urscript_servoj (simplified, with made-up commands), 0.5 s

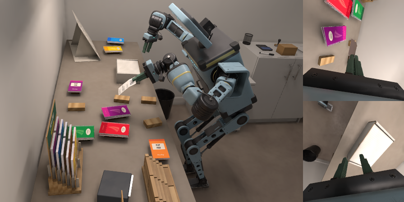R joints 152 62 -92 127 -76 96 -66, 428 -269 180, 22 0 -97, 74 65 17, 37. L joints 121 51 -68 126 47 -84 -25, 582 203 212, 85 -7 -53, 53 -6 85, 0. Torso joints 310. Base. Camera 825 1430 882, -23 -81 -53, -97 21 10
right: servoj([2.6608, 1.0871, -1.5986, 2.2110, -1.3318, 1.6682, -1.1462])
right: rq_move(170)
left: servoj([2.1169, 0.8965, -1.1913, 2.2056, 0.8227, -1.4734, -0.4325])
left: rq_move(254)
set_torso([0.310])
set_base([0.000, 0.000, 0.0000])

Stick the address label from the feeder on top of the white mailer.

right: servoj([2.6608, 1.0814, -1.5994, 2.2088, -1.3321, 1.6690, -1.1433])
left: servoj([2.1148, 0.9005, -1.1906, 2.2050, 0.8234, -1.4684, -0.4346])
left: rq_move(255)
set_base([-0.048, -0.059, -0.1257])
